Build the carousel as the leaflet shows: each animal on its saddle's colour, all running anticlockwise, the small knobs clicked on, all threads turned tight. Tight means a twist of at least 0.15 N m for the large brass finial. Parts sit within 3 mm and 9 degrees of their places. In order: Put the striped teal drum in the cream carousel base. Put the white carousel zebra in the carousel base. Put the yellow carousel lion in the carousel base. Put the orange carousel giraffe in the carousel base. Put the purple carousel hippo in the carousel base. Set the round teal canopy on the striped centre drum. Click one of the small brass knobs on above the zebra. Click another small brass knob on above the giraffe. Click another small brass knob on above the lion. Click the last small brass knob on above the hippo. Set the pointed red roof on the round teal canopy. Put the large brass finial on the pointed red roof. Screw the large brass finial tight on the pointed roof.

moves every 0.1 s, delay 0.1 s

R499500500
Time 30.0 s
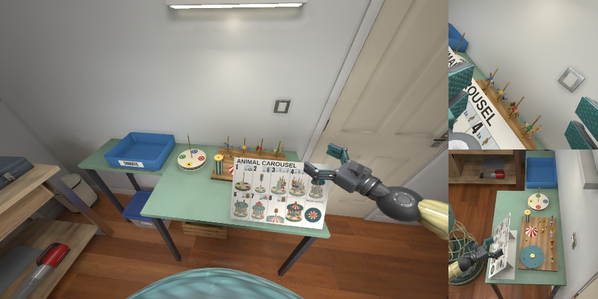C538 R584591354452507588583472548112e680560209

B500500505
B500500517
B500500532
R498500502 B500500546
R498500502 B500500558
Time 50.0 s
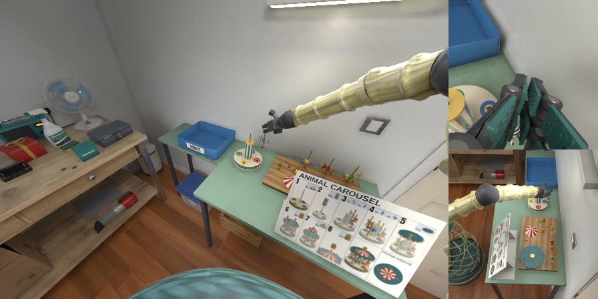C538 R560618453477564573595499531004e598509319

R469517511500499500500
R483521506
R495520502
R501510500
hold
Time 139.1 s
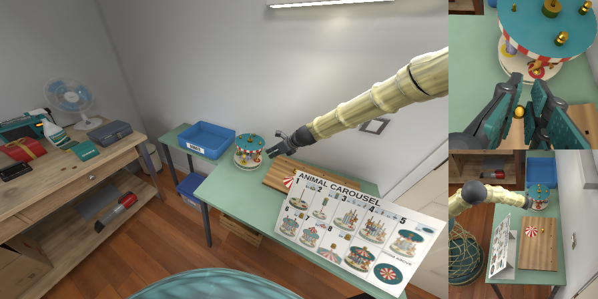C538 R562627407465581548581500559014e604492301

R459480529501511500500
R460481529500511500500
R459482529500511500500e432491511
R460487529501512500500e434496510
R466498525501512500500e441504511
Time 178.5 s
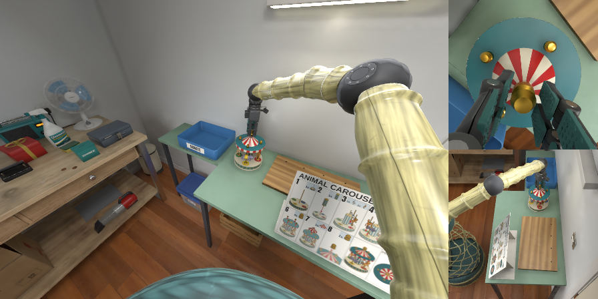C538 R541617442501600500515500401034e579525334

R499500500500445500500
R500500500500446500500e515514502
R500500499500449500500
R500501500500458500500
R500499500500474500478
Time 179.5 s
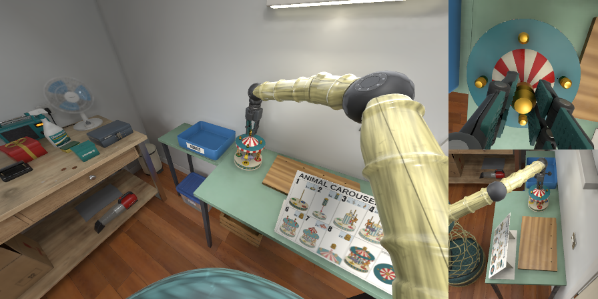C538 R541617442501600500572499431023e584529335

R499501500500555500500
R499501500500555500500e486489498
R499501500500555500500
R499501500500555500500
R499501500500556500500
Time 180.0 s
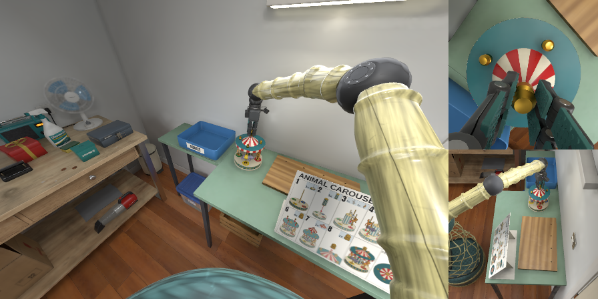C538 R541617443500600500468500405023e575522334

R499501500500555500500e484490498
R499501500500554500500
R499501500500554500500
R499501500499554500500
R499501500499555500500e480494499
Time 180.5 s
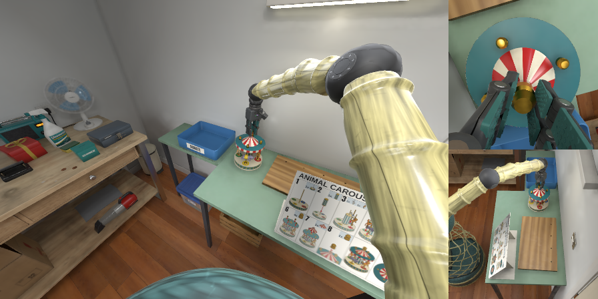C538 R541617443500600500405500468023e567518333

R499501500499555500500
R499501500499555500500
R499501500500555500500
R499501500500555500500
R499501500500555500500e478498499
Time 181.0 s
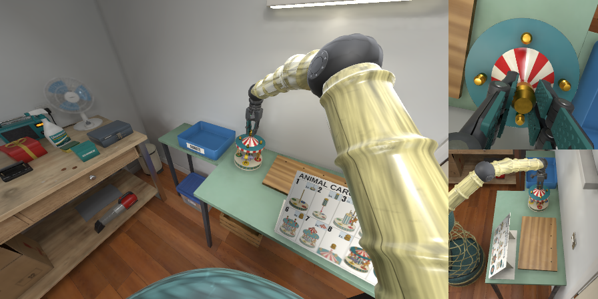C538 R541617442500600500424500565023e556514332

R499501500500554500500
R499501500500551500500e481500499
R499501500500541500500e493500500
R499501500500529500500e503501502
R499501500500515500500
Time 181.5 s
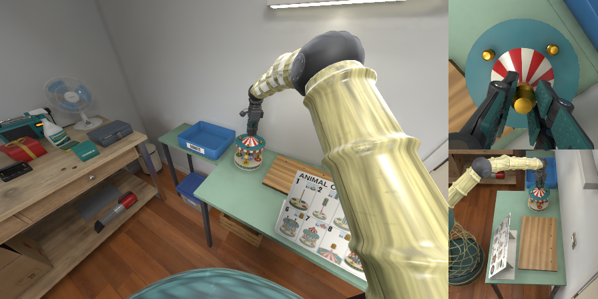C538 R541617442501600500502500600023e547513331

hold
hold
R499500500500500500500
hold
hold
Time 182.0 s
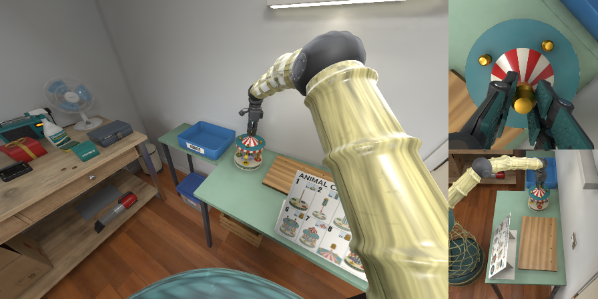C538 R541617442501600500511500599023e547513331

hold
hold
R500500500500500500500
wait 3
R499500500500498500511
R499501500500494500500
R499501500500484500500
R500500500500467500500
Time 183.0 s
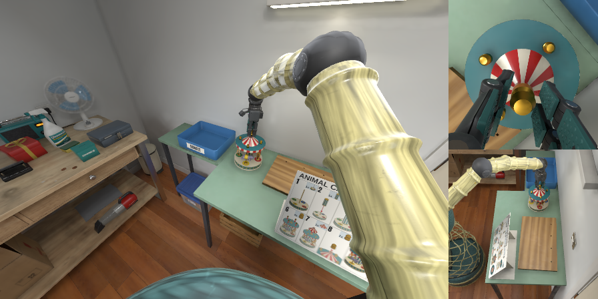C538 R541617442501600500504500600034e548513331

R500500500500455500500
R500500500500450500500
R500500500500449500500
R500499500500449500500e524505502
R500499499500449500500
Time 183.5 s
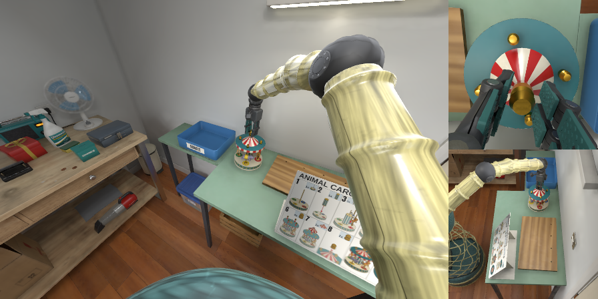C538 R541617442500600500421500561034e559515332

R501500499500449500500
R500500500500449500500
R499499500500449500500
R500499500500449500500e520510502
R500501499500449500500
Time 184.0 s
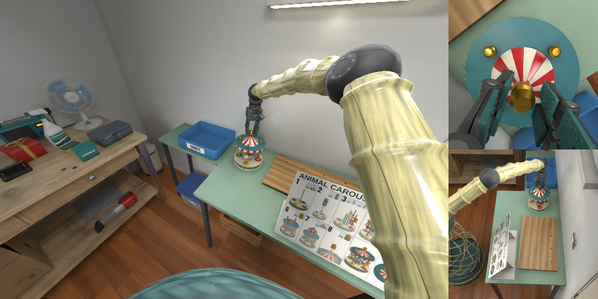C538 R541617442500600500402500480034e568518333

R501501500500449500500
R499500500500449500500
R499499500500450500500e517511502
R500499500500450500500
R501500500500449500500
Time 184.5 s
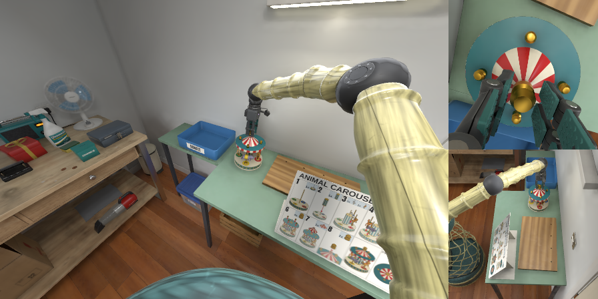C538 R541617442501600499460500409034e577523334

R499501499500449500500
R499500500500449500500e514512501
R500499500500450500500
R501500500500453500500
R500500500500461500500
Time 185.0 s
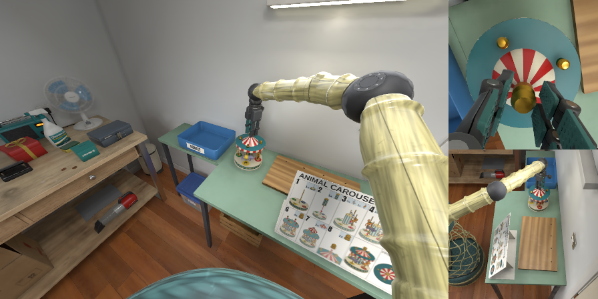C538 R541617442501600500558499419034e585530335

R499500499500476500478
R499500499500497500500
R500500500500518500500e498498500
R500500500500538500500
R500500500500551500500
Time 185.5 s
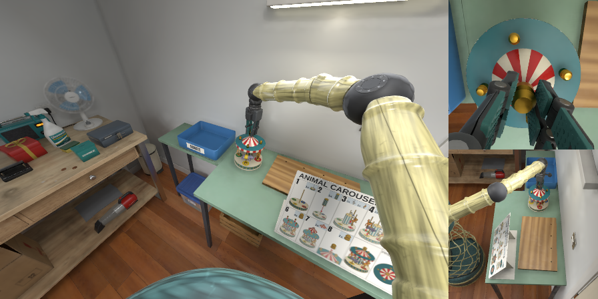C538 R541617442501600500559499419023e585531335

R500500500500555500500e489490498
R499500500500555500500
R499500500500555500500
R499500500500554500500
R499500500500554500500e486490498
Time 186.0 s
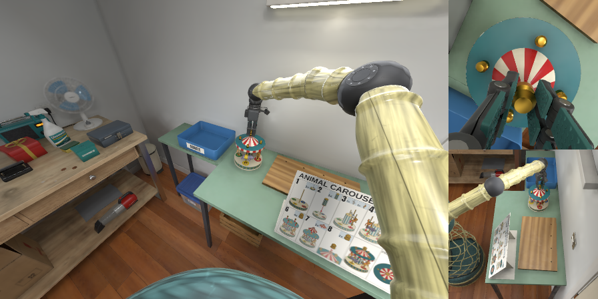C538 R541617443501600499453500412023e577523334

R499500500500554500500
R499500500500555500500
R499501500500555500500
R499501500500554500500e482491498
R499501500500555500500
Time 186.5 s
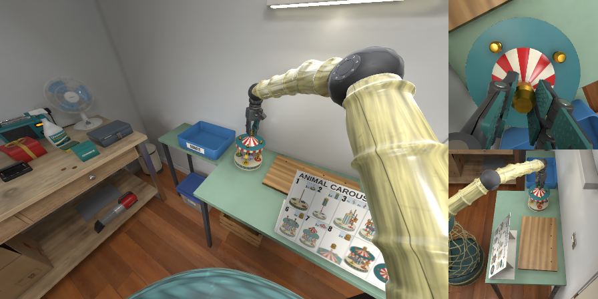C538 R541617443500600500401500484023e570519333

R499501500500554500500
R499501500500555500500e480494499
R499501500500555500500
R499501500500554500500
R498501500500554500500
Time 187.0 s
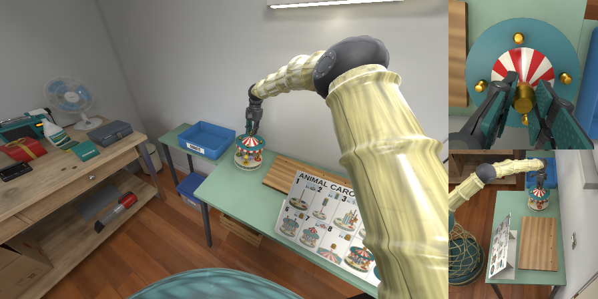C538 R541617443500600500435500576023e559515332

R498501500500556500500
R498501500500555500500
R498501500500550500500e483499499
R498501500500541500500e497500500
R499501500500528500500e505501501
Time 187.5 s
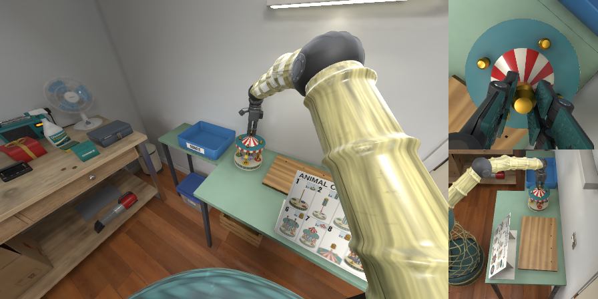C538 R541617442501600500527500596023e547513331

R499501500500513500500
hold
hold
R500500500500500500500
hold
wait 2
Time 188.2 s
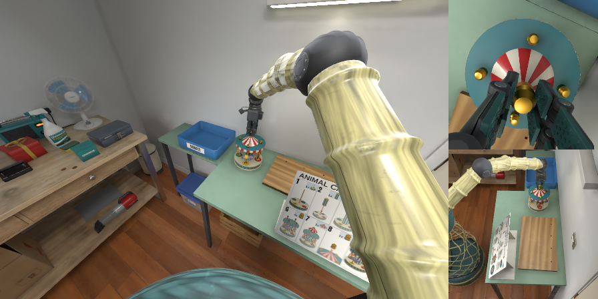C538 R542617442501600500544499590023e548513331

R499500500500500500511
R499500500500497500500
R499501500500493500500
R499500500500479500500
R499500500500461500500
R500500500500449500500
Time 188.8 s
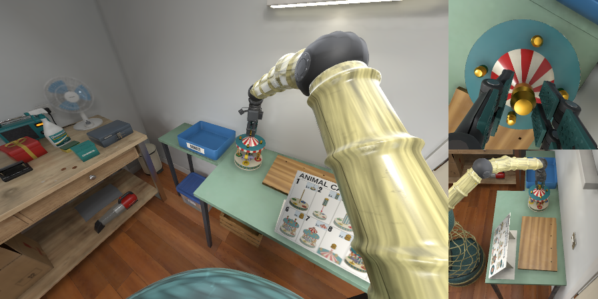C538 R541617442501600500522500598034e551513332

R501500500500446500500
R500499500500446500500e525505502
R500499500500446500500
R500500499500446500500
R500500499500446500500e522508502
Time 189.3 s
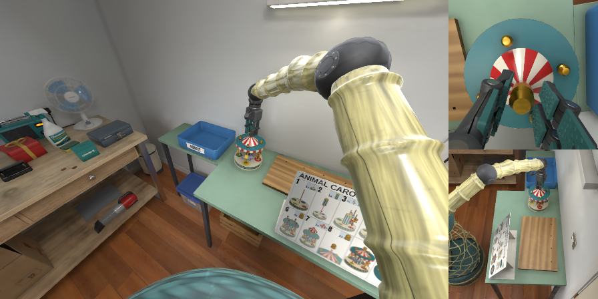C538 R541617443500600500437500578034e561515332

R500499500500446500500
R500499500500446500500
R500500500500446500500e520511503
R500500500500446500500
R500500500500446500500
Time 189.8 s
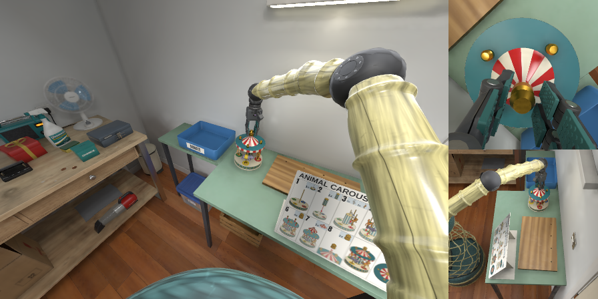C538 R541617442501600500401501488034e572520333

R500501499500446500500
R499500500500446500500e517513502
R500500500500446500500
R500500500500446500500
R500500500500446500500
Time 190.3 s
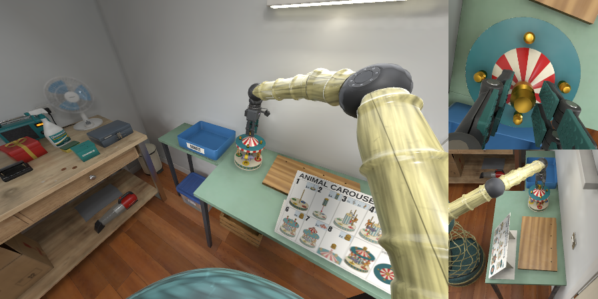C538 R541617442501600499458500409034e581526334

R499500499500453500500e512511501
R500500500500463500478
hold
R500500500500503500500
R499500500500524500500
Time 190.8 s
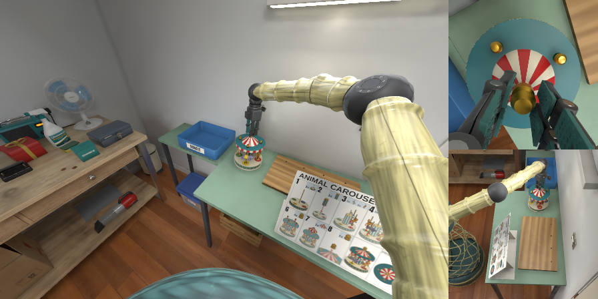C538 R541617442501600499529499404025e585531335

R499500500500543500500e492491498
R499500500500553500500
R499500500500555500500
R499500500500555500500e486489498
R499500500500554499500
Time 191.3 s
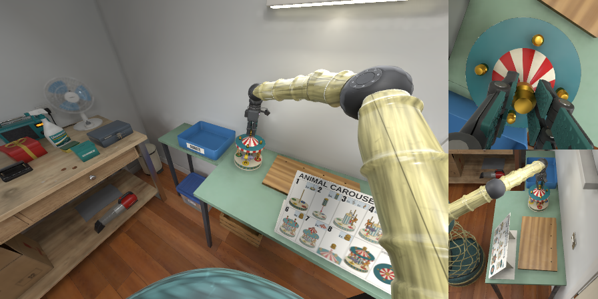C538 R541618443500600500447500415023e579525334

R499500500500554499500
R499500500500555500500e485490499
R499500500500555500500
R499500500500554500500
R499500500500555500500
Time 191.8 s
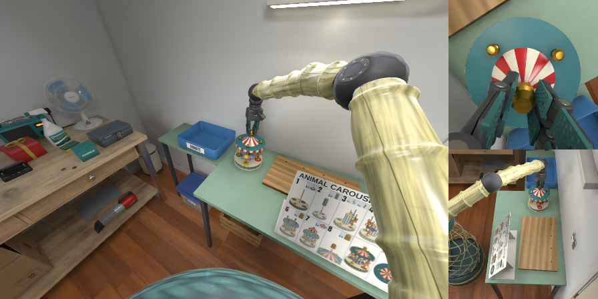C538 R541617442500600500400500491023e572520333

R499500500500555500500e481492498
R499500500500555500500
R499500500500555500500
R499500500500555500500
R499500500500554500500e479495499
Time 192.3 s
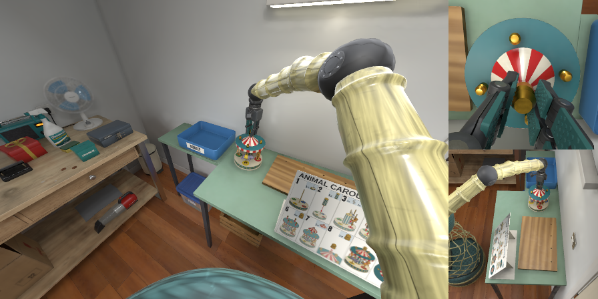C538 R541617442500600500441500581023e561515332

R499500500500555500500
R499501500500554500500
R499501500500555500500
R499501500500555500500
R499501500500548500500e486500499
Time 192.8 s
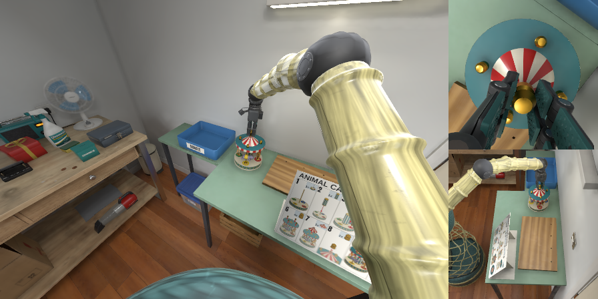C538 R541617442501600500548500588023e546513331

R499501500500536500500e498500500
R499501500500522500500
R499501500500509500500
hold
hold
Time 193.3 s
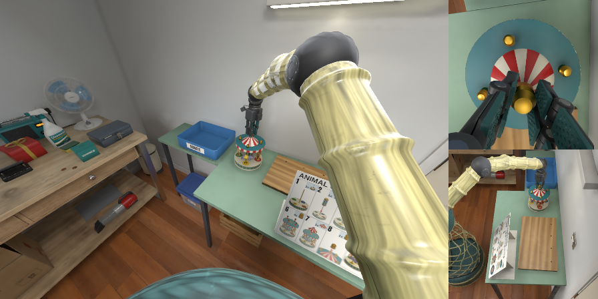C538 R541617442501600500583499556023e544513331

R500500500500500500500
hold
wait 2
R500500500500499500511
R499500500500496500500
R499500500500490500500
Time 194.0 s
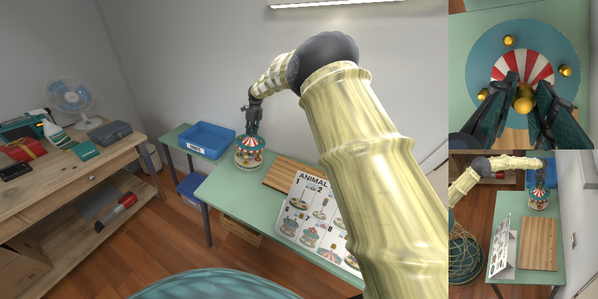C538 R541617442501600500583499556028e544513331

R499500500500474500500
R500500500500457500500
R500500500500449500500
R501500499500447500500e525503502
R500500499500447500500
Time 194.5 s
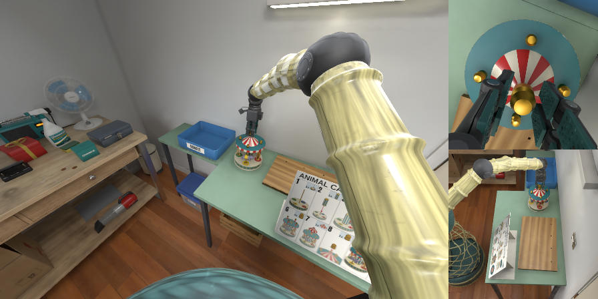C538 R541617442501600500539500592034e551513332

R500499500500447500500
R500499500500446500500e524506502
R500500500500447500500
R500500500500447500500
R500500500500447500500
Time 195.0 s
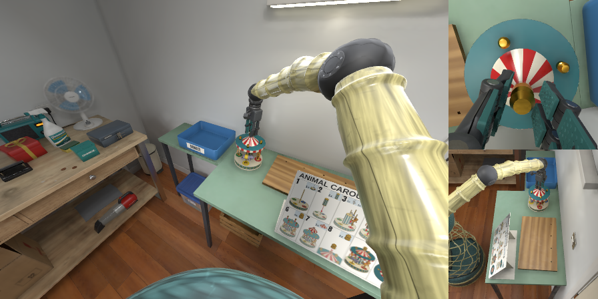C538 R541617442501600500444500583034e563516332

R500499500500446500500e522510502
R500500499500447500500
R501500500500447500500
R499500500500446500500e517511503
R499500500500447500500
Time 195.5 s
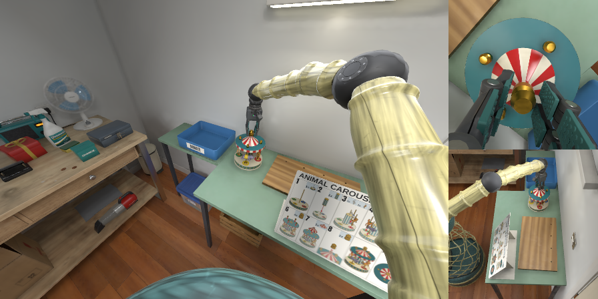C538 R541617442501600500401501487034e575522334

R500500500500447500500
R500500500500447500500e515512502
R499500499500447500500
R500500500500446500500
R500500500500448500500e513513502
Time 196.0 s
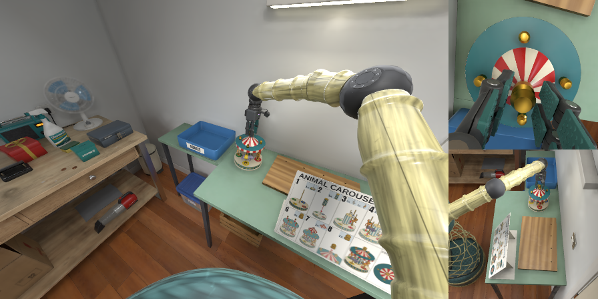C538 R541618442501600500457500410034e583528335

R499500500500456500500
R500500500500468500478
R500500499500489500500
R499500499500509500500
R499499500500529500500
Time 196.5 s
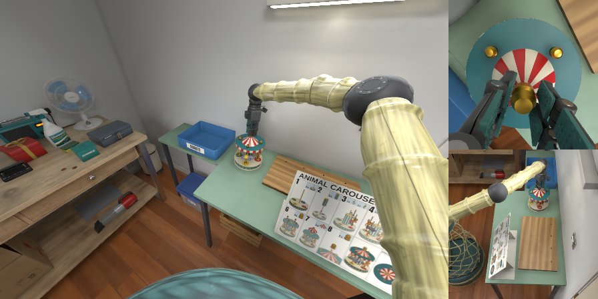C538 R541618442501600499511499401025e586531335

R499499500500543500500e492492499
R499499500500549500500
R499499500500550500500
R499499500500551500500e487490499
R499499500500550500500
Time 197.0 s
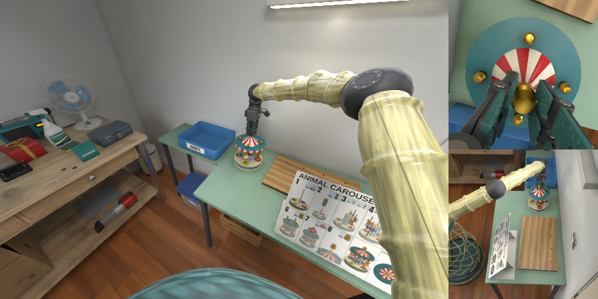C538 R541618442500600499441500419024e581527335

R499499500500550500500
R499499500500550500500e485489498
R499499500500551500500
R499500500500550500500
R499500500500550500500e484492499
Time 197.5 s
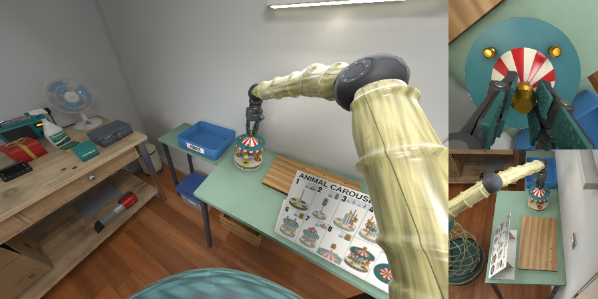C538 R541618442500600500400500510024e571520333

R499500500500550500500
R499500500500550500500
R499500500500550500500
R499500500500542500500e485495499
R499500500500533500500
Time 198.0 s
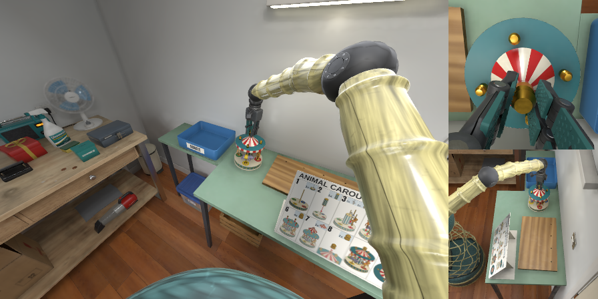C538 R541618442500600500441500581024e564516333

R499500500500529500500
R499500500500528500500
R499500500500528500500
R499500500500527500500
R499500500500521500500
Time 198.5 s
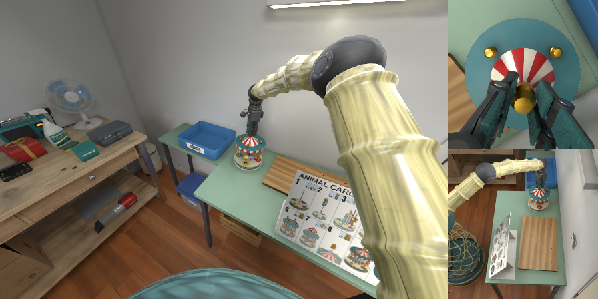C538 R541618442501600500494500600024e557514332

R499500500500514500500
R500500500500498500500
hold
hold
hold
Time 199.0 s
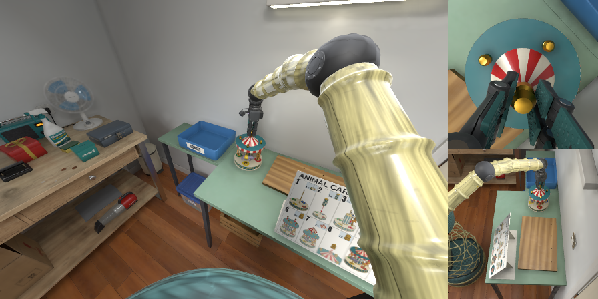C538 R541618442501600500510500600024e555514332

hold
R499500500500506500500
R499500500500513500500
R499500500500517500500
R500500500500517500500
R500500500500512500500
